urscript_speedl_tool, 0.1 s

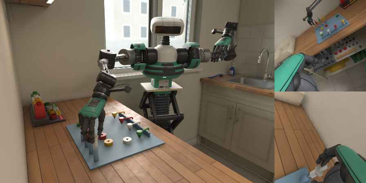R -151 330 603, -4 100 -9, -35 -10 -93, 39, tips 15 20 124, 23 74 126, 6 74 125, -10 40 66, -21 39 59. L 491 101 1143, 0 100 0, 75 0 66, 96, tips 15 12 123, 21 -106 124, 4 -106 125, -13 -107 122, -28 -104 102. Base. Camera 438, 0 26 97, 100 0 0

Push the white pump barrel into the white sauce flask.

speedl(in_tool([0.000, 0.000, 0.000, 0.00, 0.00, 0.00]), a=5) # right
rq_move(171) # right
set_thumb([0.000, 0.066, 0.004]) # right
set_index([0.000, -0.059, 0.000]) # right
set_middle([0.000, -0.064, 0.000]) # right
set_ring([0.000, 0.000, 0.000]) # right
set_little([0.000, 0.000, 0.000]) # right
speedl(in_tool([0.000, 0.000, 0.000, 0.00, 0.00, 0.00]), a=5) # left
rq_move(0) # left
set_thumb([0.000, 0.000, 0.000]) # left
set_index([0.000, 0.000, 0.000]) # left
set_middle([0.000, 0.000, 0.000]) # left
set_ring([0.000, 0.000, 0.000]) # left
set_little([0.000, 0.000, 0.000]) # left
set_base([0.000, 0.000, 0.00])
